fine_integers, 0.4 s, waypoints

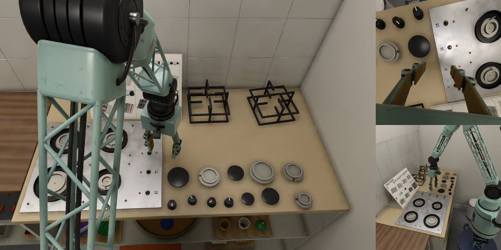R 628 -147 79, 1 2 -100, 31 95 2, 86. Camera 30 -202 1005, 61 -4 -79, -3 -100 3
62791,-14731,7910,4950,30922,345,8649

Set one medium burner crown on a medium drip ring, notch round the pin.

57669,-25841,7681,13329,28380,-12,8648
